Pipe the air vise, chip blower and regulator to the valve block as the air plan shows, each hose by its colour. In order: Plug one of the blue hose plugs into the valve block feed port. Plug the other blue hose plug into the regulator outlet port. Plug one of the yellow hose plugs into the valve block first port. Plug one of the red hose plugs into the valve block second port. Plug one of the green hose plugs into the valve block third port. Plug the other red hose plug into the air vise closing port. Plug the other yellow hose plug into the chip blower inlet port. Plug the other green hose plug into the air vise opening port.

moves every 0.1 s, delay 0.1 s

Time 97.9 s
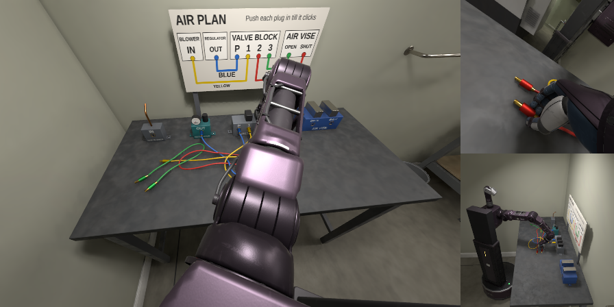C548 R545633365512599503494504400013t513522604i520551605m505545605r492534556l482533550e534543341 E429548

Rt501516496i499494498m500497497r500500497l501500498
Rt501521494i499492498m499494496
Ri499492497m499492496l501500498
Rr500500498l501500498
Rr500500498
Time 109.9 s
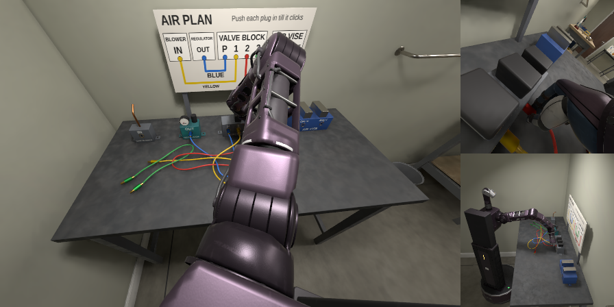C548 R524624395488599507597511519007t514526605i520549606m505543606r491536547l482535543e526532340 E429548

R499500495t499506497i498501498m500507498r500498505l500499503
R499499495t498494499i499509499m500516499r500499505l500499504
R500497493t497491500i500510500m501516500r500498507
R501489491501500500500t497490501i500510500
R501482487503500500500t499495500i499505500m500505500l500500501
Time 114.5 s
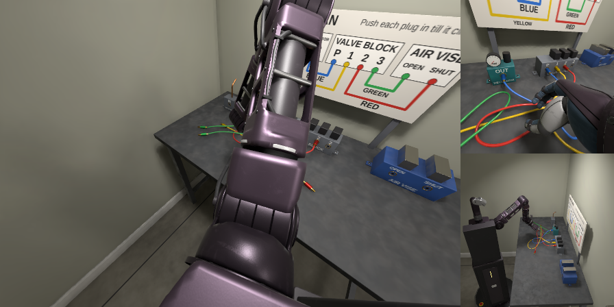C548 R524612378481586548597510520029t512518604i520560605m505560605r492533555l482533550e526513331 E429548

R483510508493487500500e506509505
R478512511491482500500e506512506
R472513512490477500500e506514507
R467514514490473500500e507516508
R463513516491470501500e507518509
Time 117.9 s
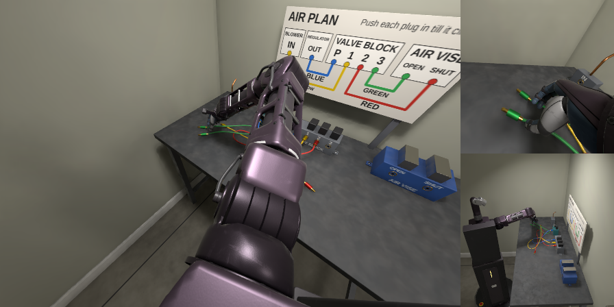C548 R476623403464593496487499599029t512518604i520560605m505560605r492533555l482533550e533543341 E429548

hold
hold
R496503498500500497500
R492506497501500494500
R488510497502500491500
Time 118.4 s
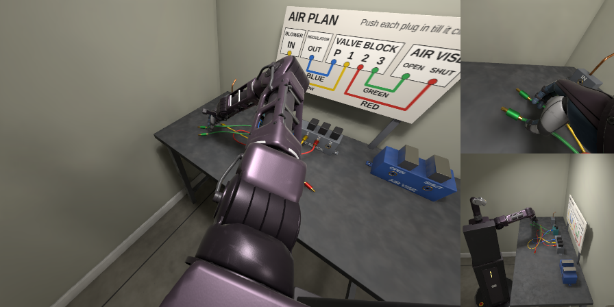C548 R475624403466594496487499599029t512518604i520560605m505560605r492533555l482533550e532545342 E429548

R486512497502499489500
R487512497501499489500
R489510497501500490500
R493509498501500493500
R496510498501500496500
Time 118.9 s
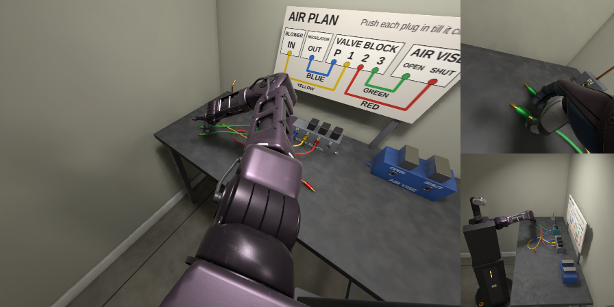C548 R470629402483599498486500599029t512518604i520560605m505560605r492533555l482533550e529556344 E429548

R498510499
R499509499
R499505499
hold
hold
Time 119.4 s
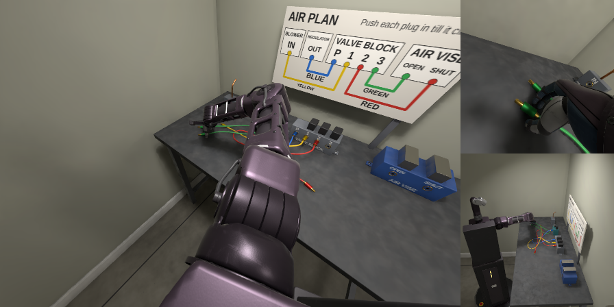C548 R470633402485599499486499599029t512518604i520560605m505560605r492533555l482533550e528559344 E429548

Rt500505500i500495500m500496501
hold
Ri500495500m500496500
Rt500504500i500494500m500495500
Rt500504500i500494500m500495500
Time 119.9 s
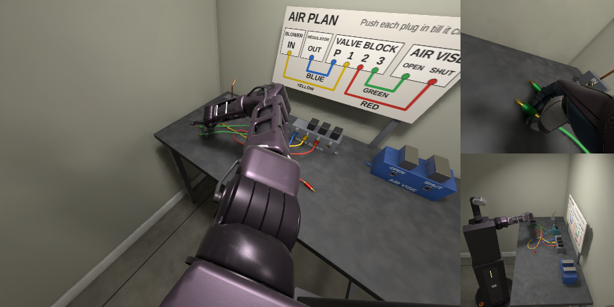C548 R470633402485599499486499599019t513523604i520555606m505556605r492533555l482533550e528559344 E429548

Ri500494500m500495500
Rt500504500i500494500m500495500
Rt500499500i500499499m500495500
Rm500496500
Rm500496500
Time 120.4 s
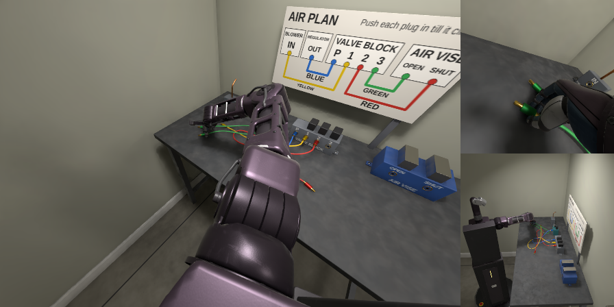C548 R470633402485599499486499599013t512524605i521550605m506549605r492533555l482533550e528559344 E429548

Rm500496500
Rt500505499m499500500
Rt501512497i499496499m499498499r500500499l500500499
Rt502518494i498493498m499495497r500500497l500500498
Rt502518493i498492497m500493496l501500498
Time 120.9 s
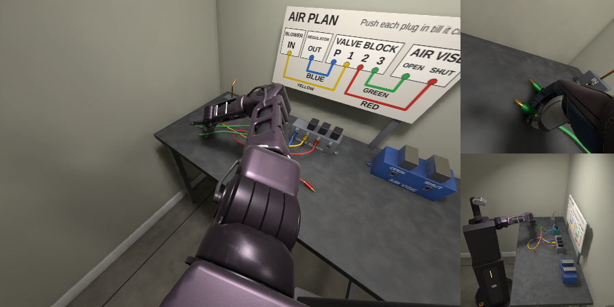C548 R470633402485599499486499599010t513526604i520550605m505547605r492533554l482533549e529559344 E429548

Rt502518494l501500498
Rm500493497r500500498l501501498
Rr500500498l500500498
Rr500500498l500500498
hold
R500494499i499491497r500500498l500500498
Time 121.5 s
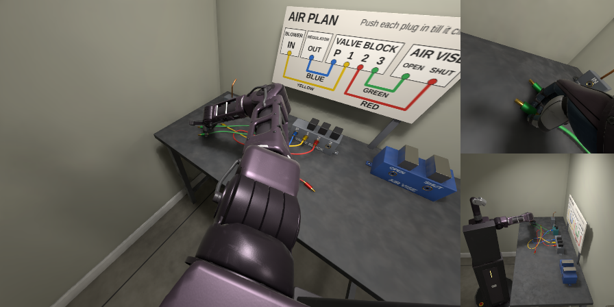C548 R470634402485599499486499599009t513527604i520551605m505547604r492533551l482533545e528559344 E429548

R501484498
R507471495500502500500
R517463490500506500500
R527463484500510500500m499492496r500501499l500501499
R534472480500515500500
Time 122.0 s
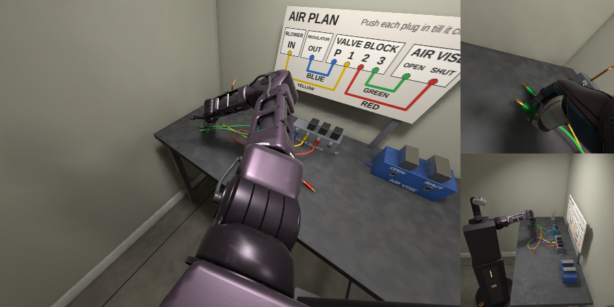C548 R474622399485599500492499600009t513527604i520551605m505548605r492533549l482533544e532542341 E429548

R536483479499518500500
R535492480498520500500
R534498481498520500500r500501499l500501500
R532500482499520500500
R531501482499520499500
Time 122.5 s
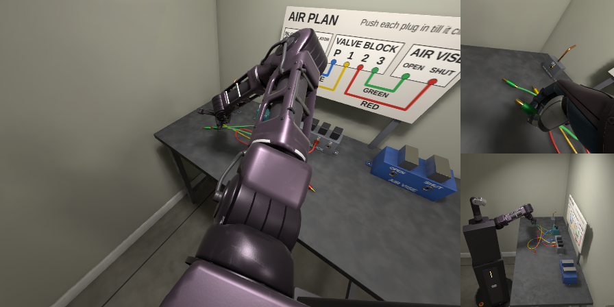C548 R492616390484599503523500597009t513527604i520550605m505548605r492535548l482535543e537529336 E429548

R531501482498520499500
R532501481498520500500r499501499
R532500482499519500500
R531501482499519500500
R531501482499520500500
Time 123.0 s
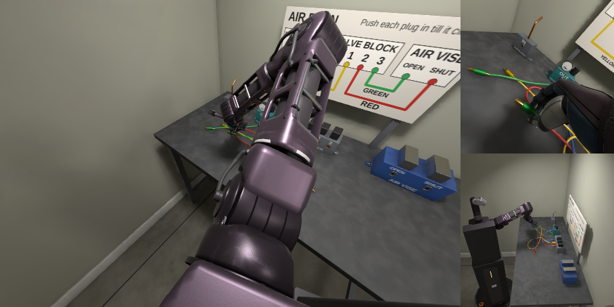C548 R508616381486599507555502584009t513527604i520550605m505548605r491536547l482535543e540523332 E429548

R531501482499520500500
R531500482499520500500
R530500482499519500500
R530501481499519500500
R531501482499520500500
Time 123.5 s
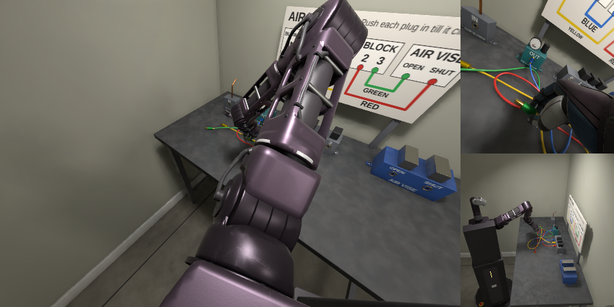C548 R524617373487599510580504560009t513527604i520550605m505548605r491536547l481535543e543519328 E429548

R531500482499520500500
R531500482499520500500
R531500482499520501500
R531501481500520501500e509497492
R531501482500519500500
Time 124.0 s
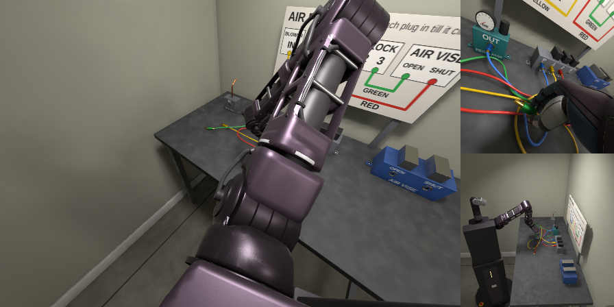C548 R540618364490599513596506529009t512527604i520550605m505548605r491536547l481535543e546516324 E429548

R531501481499520500500
R530500482499520500500
R530500482500520501500
R531501482500519501500
R531500482500519500500
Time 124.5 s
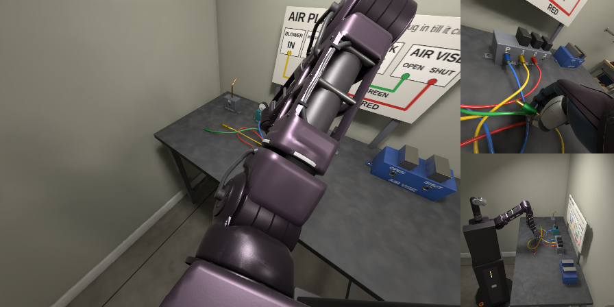C548 R556618355493598516599508494009t512527604i520550605m505548605r491536547l481535543e549515320 E429548

R530500482500520500500
R530500482500520500500
R530501483500519501500e511503493
R531501482499519501500e512504492
R531501482500520500500e512505493
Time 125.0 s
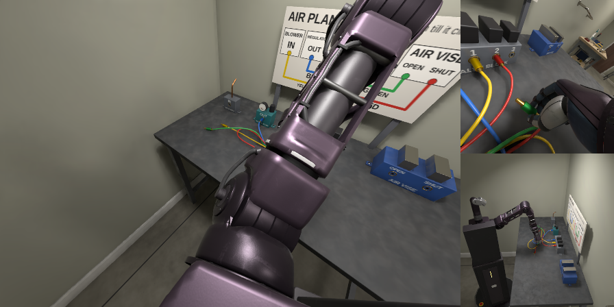C548 R572619346497598518592510461009t513527604i520550605m505547605r491536547l481535543e554515316 E429548

R531503486500519500500
R532506493500517500500
R530510503500512500500
R525513514
R518511520
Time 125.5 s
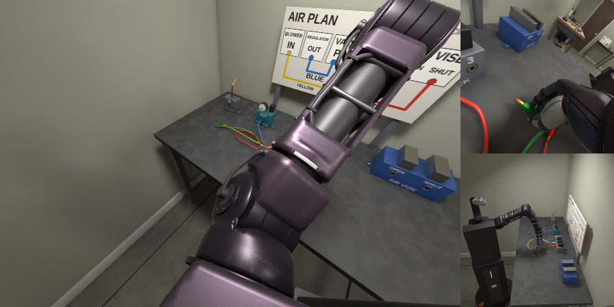C548 R590623345501598518577511437009t513527604i520550605m505547605r491536547l481535543e559522316 E429548

R514506520
R510501514500500499500
hold
hold
R498499499
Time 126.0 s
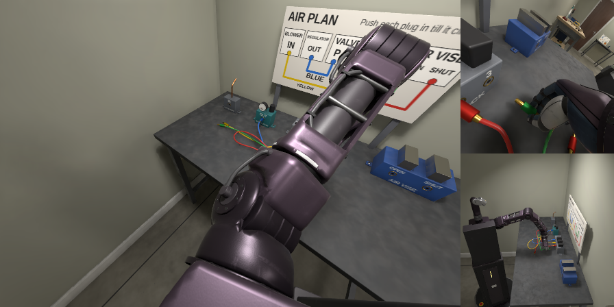C548 R594625350501598518577510437009t513527604i520550605m505547605r491536547l481535543e560526318 E429548

hold
hold
hold
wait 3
R498499500
hold
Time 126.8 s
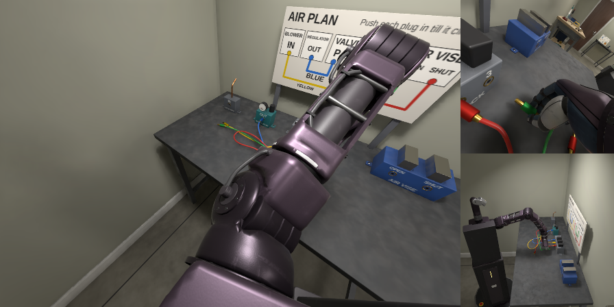C548 R594625351501598518577510437009t513527604i520550605m505547605r491536547l481535543e560526318 E429548

hold
hold
R504499506500500501500
R509498512499500501500
R512499516498499501500
R512499517
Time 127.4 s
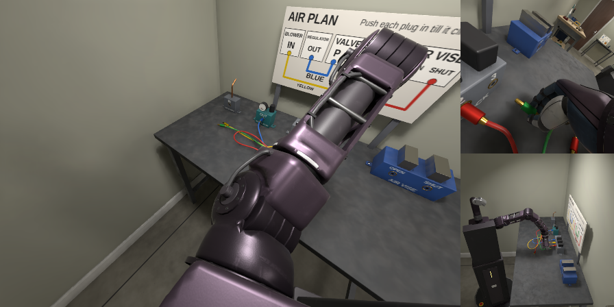C548 R597625354500599517577511437009t513527604i520550605m505547605r491536547l481535543e561530319 E429548

R511499516499500501500
R510498512
R506498508
R504499505
R502499504
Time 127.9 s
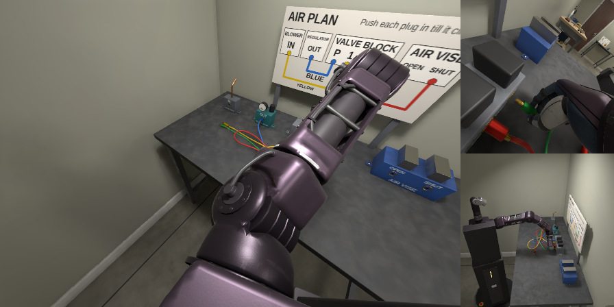C548 R602625360498599515577511437009t513527604i520550605m505547605r491536547l481535543e562535321 E429548

R502499503
R502499503
R502499503
hold
hold
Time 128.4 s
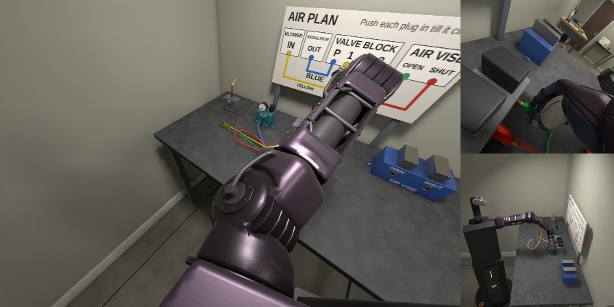C548 R604624362499599515577511437009t513527604i520551605m505547605r491536547l481535543e562537322 E429548

R498499499500499500500
hold
hold
R500499501t501519493i498490497m500492496
R501499503t501520493m500491496
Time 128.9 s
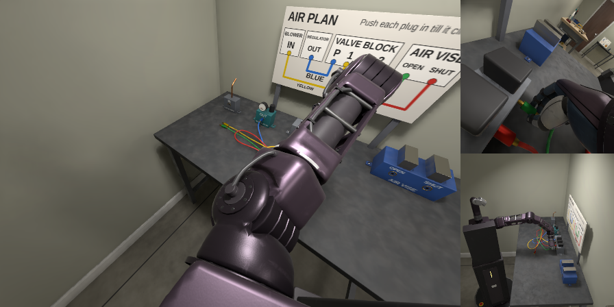C548 R603624362498599515577511437009t514527604i520551605m505547605r491536547l481535543e562537321 E429548

R502500504i498489496
R503500505
R503499506
R503499506
hold
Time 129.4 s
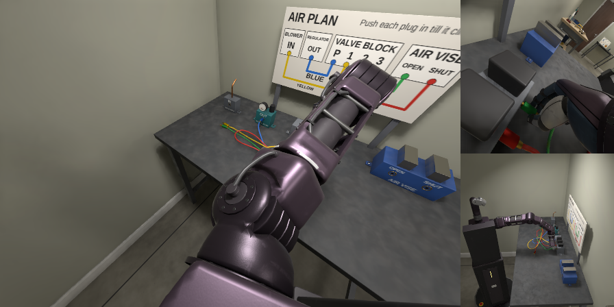C548 R605625364498599515577511437009t513528604i520551605m506547605r491536547l481535543e562540323 E429548

hold
hold
hold
R502500505t503524490i498487495m499488494
R503500508t505534481i497481492m498483490
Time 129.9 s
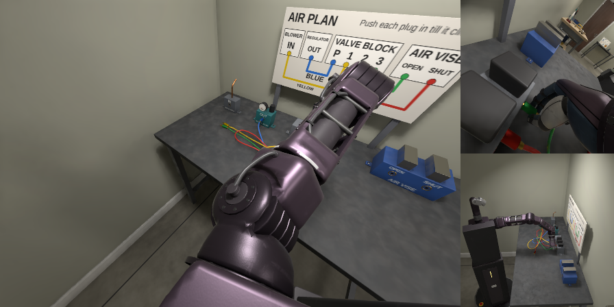C548 R605625365498599515577511437009t513528604i520551605m505547605r491536547l481535543e562541323 E429548

R504500509t506536479i497480491m498482489
R504500511t506537478i496479490m498481489
R504500510
R504500509
hold
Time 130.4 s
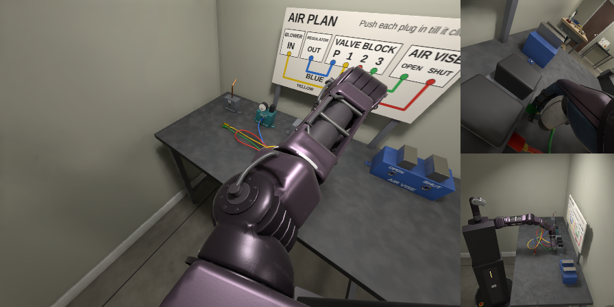C548 R607625367498599514577511437007t512529604i519551606m505548605r491536547l481535543e562544325 E429548

hold
R502500505t506534481i498479491m499481489
R501499502t506531483i498481492m499483490
R499499499t505529485m499484491
R497499497t505528487i500483493m499485492
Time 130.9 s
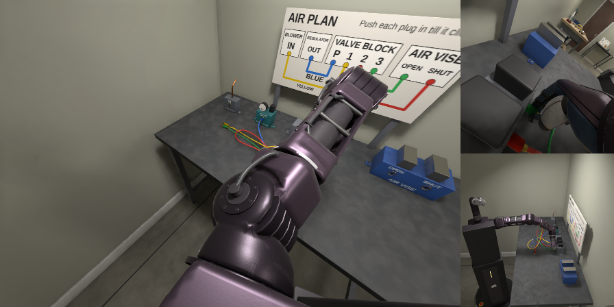C548 R606625366498599514577511437008t512529604i518551606m505548605r491536547l481535543e562541324 E429548

R496499497t504528487
R497499498t502527488i497484494m497485493
R498499498t500519492i499489496m496492495r500500501l500500501
R497498498t498503499i500500499m498503499r500499503l501497503
R497499497t498491500i500508499m499513500r501498507l501498506
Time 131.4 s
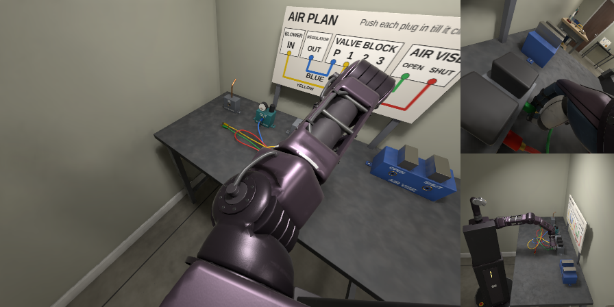C548 R605625364498599515577511438007t515529604i520552606m506546605r491536547l481535543e562539322 E429548

R496497495t498489500i500508499m500514500r500499505l500499503
R494489492501500499500t498488501i500508500m499512501l500500502e502489494
R492481490502500498500t499494500i500504500m499505500r500500502l500500501e501479490
R489481486506500494500t500499500i500501500e496469489
R486484484511500491500t500501500i500499500m500499500r500500502l500500501
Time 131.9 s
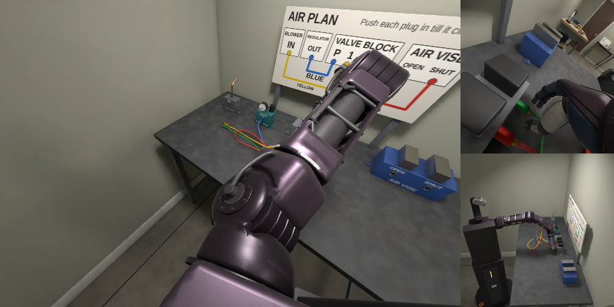C548 R603620362501598517578511438031t513517604i520561605m505561605r492534553l482533548e561530319 E429548

R484487482514499489500l500500501
R484488481515499489500r500500501
R485489482514499489500l501500501
R486490483513500491500
R489493487511500493500
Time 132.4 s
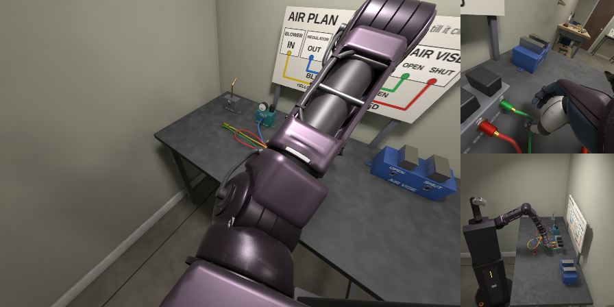C548 R597613354518590540581509442029t513518604i520560605m505560605r492534555l482533550e551515319 E429548

R492495491508500495500
R496497495
hold
hold
hold
hold
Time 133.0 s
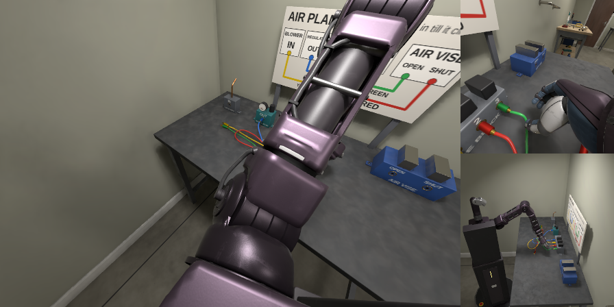C548 R594612351523585548581510443029t513518604i520560605m505560605r492534555l482533550e550513318 E429548

B500500496
B500500482
B500500464
B499500448
B499501439
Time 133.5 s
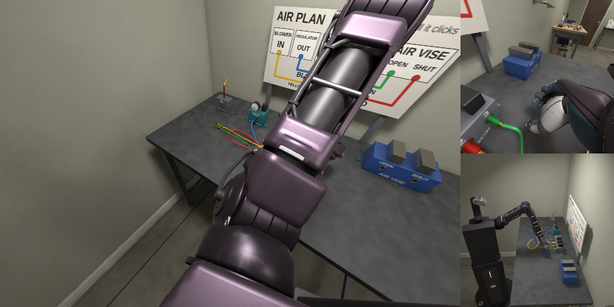C548 R595612351523585548581510443029t513518604i520560605m505560605r492534555l482533550e551513318 E429548

B499501437
B500501443
B500500456
B500500474
hold
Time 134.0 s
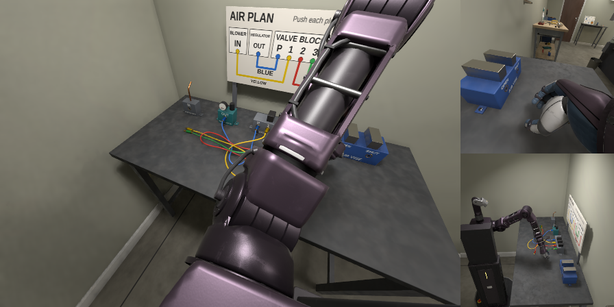C548 R594612351523585548581510443029t513518604i520560605m505560605r492534555l482533550e550513318 E429548

hold
hold
hold
hold
R495500499499504500500
